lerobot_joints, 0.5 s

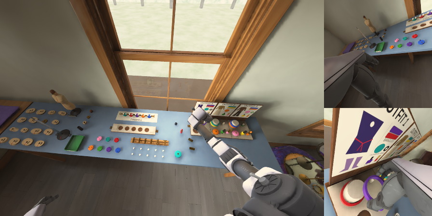R joints 5 28 73 -9 -86 99, 383 -596 93, -1 0 -100, -22 -98 0, 66, tips 15 5 124, 24 86 126, 5 86 125, -12 43 56, -28 40 50. L joints -13 43 124 28 -68 24, 430 400 239, 0 0 -100, -100 0 0, 96, tips 15 12 123, 26 -105 124, 5 -106 125, -16 -106 122, -40 -102 103. Torso joints 584. Base. Camera 219 -43 908, 47 -35 -81, -59 -81 0
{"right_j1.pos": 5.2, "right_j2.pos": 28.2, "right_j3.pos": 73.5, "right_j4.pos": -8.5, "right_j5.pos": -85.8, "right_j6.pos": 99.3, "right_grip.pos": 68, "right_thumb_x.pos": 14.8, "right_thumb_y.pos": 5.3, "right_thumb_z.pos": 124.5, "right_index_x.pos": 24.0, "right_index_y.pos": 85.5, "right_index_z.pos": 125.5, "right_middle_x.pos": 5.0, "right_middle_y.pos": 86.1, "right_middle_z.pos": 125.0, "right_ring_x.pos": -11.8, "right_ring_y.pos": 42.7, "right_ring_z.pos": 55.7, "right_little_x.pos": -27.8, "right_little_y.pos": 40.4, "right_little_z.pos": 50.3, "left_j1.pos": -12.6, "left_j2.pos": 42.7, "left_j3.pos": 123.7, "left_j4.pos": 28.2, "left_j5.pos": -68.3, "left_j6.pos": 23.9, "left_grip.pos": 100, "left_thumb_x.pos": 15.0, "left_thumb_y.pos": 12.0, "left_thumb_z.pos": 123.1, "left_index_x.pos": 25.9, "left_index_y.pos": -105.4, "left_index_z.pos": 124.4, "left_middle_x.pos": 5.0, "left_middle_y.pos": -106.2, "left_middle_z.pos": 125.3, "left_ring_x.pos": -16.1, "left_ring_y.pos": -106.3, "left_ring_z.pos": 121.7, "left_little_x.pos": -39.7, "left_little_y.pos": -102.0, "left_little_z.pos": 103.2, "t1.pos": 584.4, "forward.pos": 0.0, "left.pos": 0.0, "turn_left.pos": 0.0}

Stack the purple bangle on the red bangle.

{"right_j1.pos": 14.5, "right_j2.pos": 23.5, "right_j3.pos": 62.2, "right_j4.pos": -14.0, "right_j5.pos": -83.7, "right_j6.pos": 99.5, "right_grip.pos": 53, "right_thumb_x.pos": 15.5, "right_thumb_y.pos": 17.3, "right_thumb_z.pos": 124.5, "right_index_x.pos": 24.1, "right_index_y.pos": 79.3, "right_index_z.pos": 125.5, "right_middle_x.pos": 5.0, "right_middle_y.pos": 80.3, "right_middle_z.pos": 124.3, "right_ring_x.pos": -11.7, "right_ring_y.pos": 42.8, "right_ring_z.pos": 55.6, "right_little_x.pos": -27.5, "right_little_y.pos": 40.0, "right_little_z.pos": 50.6, "left_j1.pos": -12.5, "left_j2.pos": 42.8, "left_j3.pos": 123.6, "left_j4.pos": 28.3, "left_j5.pos": -68.3, "left_j6.pos": 23.9, "left_grip.pos": 100, "left_thumb_x.pos": 15.0, "left_thumb_y.pos": 11.9, "left_thumb_z.pos": 123.1, "left_index_x.pos": 25.9, "left_index_y.pos": -105.4, "left_index_z.pos": 124.4, "left_middle_x.pos": 5.0, "left_middle_y.pos": -106.2, "left_middle_z.pos": 125.3, "left_ring_x.pos": -16.1, "left_ring_y.pos": -106.3, "left_ring_z.pos": 121.7, "left_little_x.pos": -39.7, "left_little_y.pos": -102.0, "left_little_z.pos": 103.2, "t1.pos": 584.4, "forward.pos": 0.0, "left.pos": 0.0, "turn_left.pos": 0.0}
